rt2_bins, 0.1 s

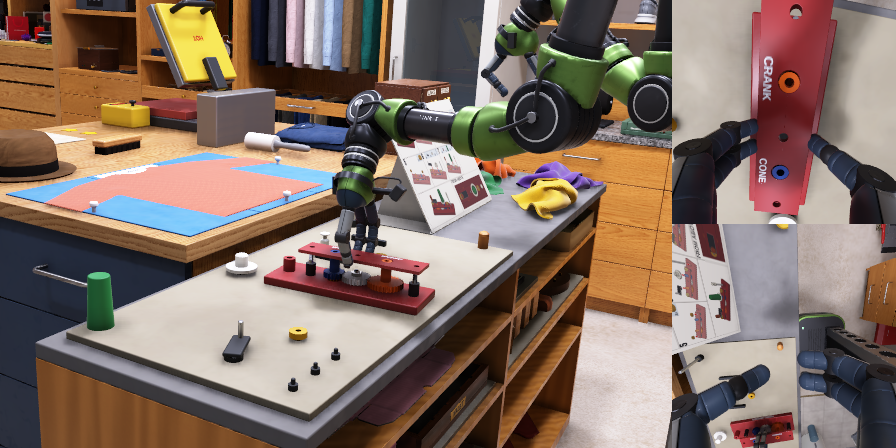R 364 -323 324, -6 0 -100, -100 -4 6, 25, tips 0 -22 129, 12 21 131, -12 21 131. L 463 173 82, -4 -2 -100, -8 100 -2, 48, tips 0 32 145, 12 -33 147, -12 -33 146. Base. Camera -113 1282 480, 47 -84 -27, -87 -50 5

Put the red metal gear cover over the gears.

0 128 128 128 128 128 128 204 128 128 128 128 128 128 128 128 128 128 129 127 127 128 128 188 128 128 128 128 128 128 128 128 128 128 128 128
